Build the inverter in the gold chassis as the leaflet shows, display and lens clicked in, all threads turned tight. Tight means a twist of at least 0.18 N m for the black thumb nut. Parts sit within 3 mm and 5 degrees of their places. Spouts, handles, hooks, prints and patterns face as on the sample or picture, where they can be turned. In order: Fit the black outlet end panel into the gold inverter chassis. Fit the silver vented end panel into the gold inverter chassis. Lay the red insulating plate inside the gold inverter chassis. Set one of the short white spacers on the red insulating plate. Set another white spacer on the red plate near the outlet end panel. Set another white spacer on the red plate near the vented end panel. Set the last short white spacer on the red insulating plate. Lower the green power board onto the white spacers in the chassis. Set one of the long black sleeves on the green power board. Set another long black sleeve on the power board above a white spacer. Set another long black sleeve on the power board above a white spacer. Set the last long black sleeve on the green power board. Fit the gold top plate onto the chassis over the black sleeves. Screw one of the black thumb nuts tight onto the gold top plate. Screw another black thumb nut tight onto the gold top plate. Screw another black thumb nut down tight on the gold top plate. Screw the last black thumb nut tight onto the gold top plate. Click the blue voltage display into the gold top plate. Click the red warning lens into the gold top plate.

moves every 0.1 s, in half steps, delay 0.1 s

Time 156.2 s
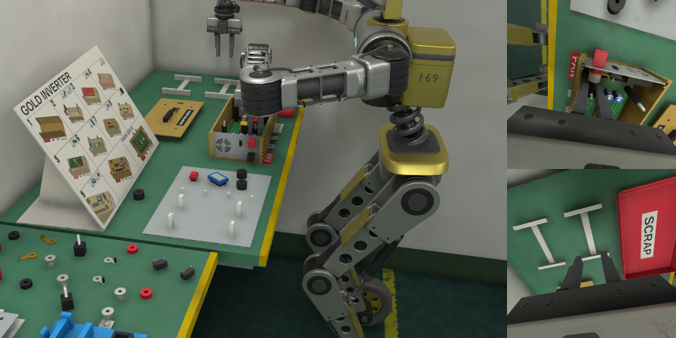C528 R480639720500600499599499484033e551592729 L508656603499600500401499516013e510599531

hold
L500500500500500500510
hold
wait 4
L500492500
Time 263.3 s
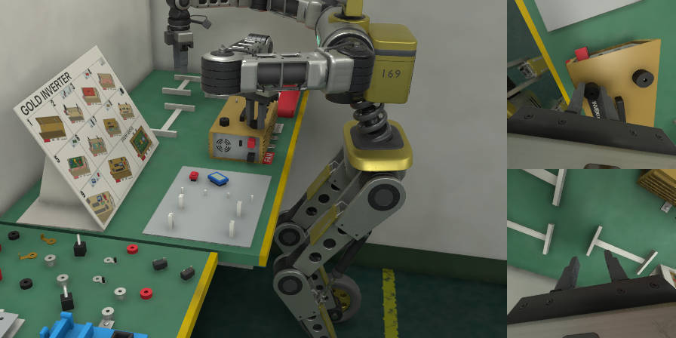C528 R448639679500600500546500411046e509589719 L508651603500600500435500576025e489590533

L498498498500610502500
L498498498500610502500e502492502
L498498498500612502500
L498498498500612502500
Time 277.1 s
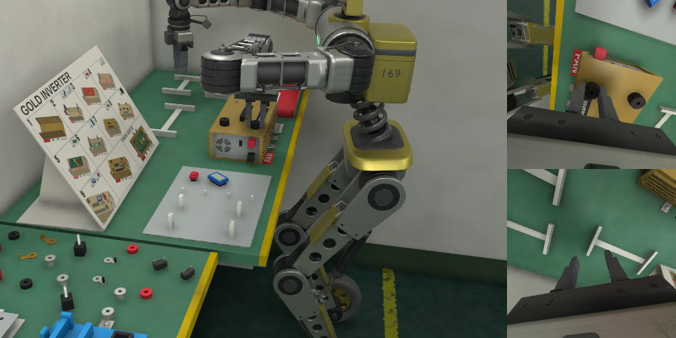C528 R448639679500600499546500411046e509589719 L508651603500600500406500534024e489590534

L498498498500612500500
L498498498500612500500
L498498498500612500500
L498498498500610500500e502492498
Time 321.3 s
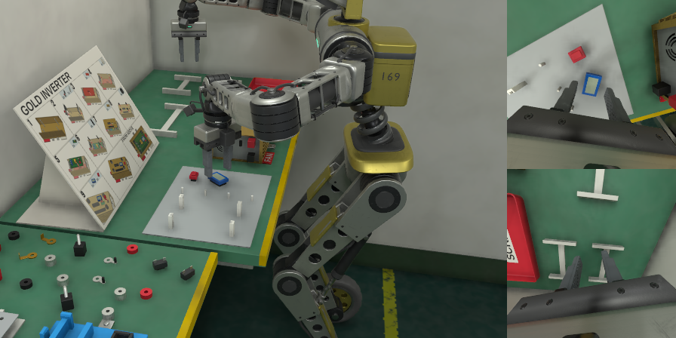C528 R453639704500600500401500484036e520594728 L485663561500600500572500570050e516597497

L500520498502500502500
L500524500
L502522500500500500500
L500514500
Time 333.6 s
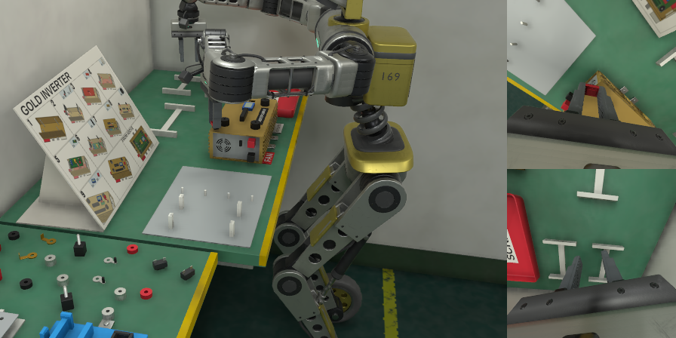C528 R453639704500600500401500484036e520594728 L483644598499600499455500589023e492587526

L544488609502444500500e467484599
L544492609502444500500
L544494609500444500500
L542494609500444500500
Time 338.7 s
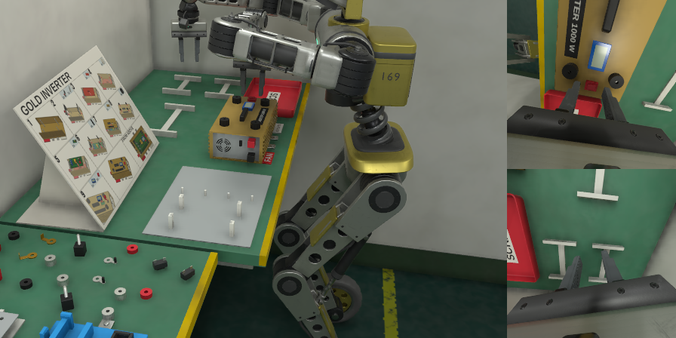C528 R453640704500600500401500484036e520595728 L505641650500600500401500516060e490583580

L494448456
L488450436
L487448422
L487456426
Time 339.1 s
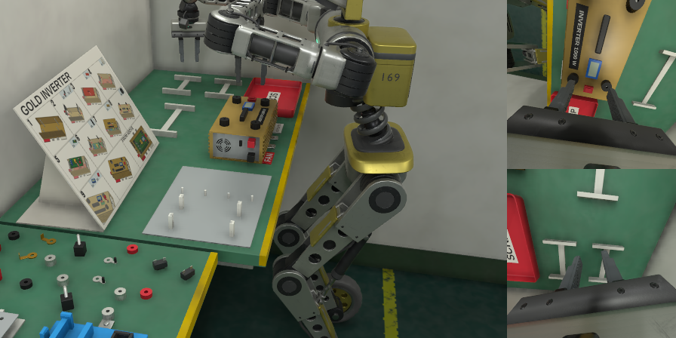C528 R453639704500600500401500484036e520595728 L503631638499600500401499516060e488577567

L492474444
L495494466
L497512482
L498518492e498504490
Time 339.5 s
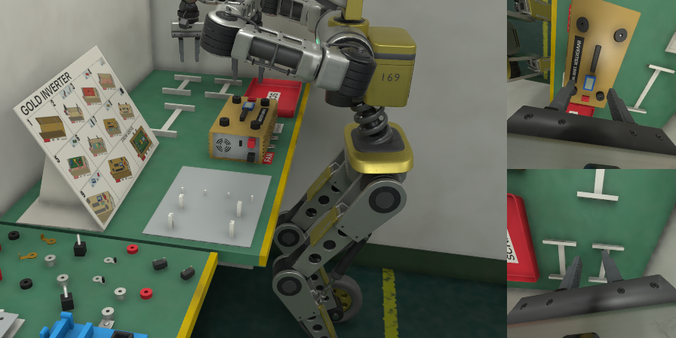C528 R453639704500600500401500484036e520595728 L501629629500600500401500516060e487577558

L500512498e500498498
R500500500 L500506500
hold
hold
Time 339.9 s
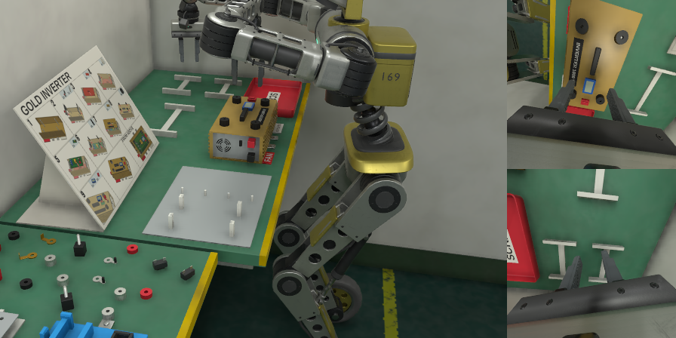C528 R453639704500600500401500484036e520595728 L501630629500600500401500516060e487577558

hold
hold
hold
hold
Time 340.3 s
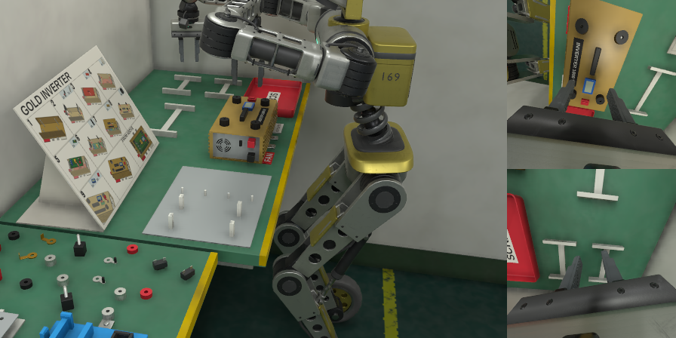C528 R453639704500600500401500484036e520595728 L501630629500600500401500516060e487577558

hold
hold
hold
hold
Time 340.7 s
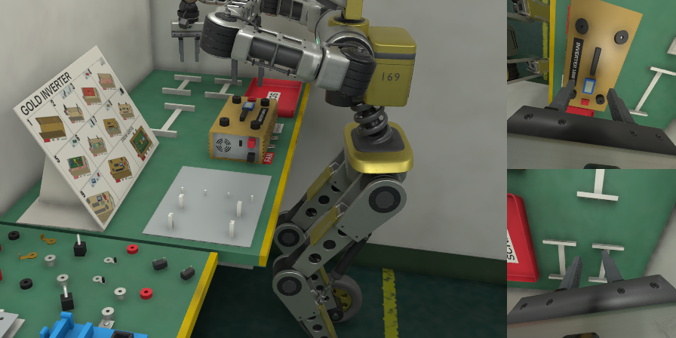C528 R453639704500600500401500484036e520595728 L501630629500600500401500516060e487577558

done
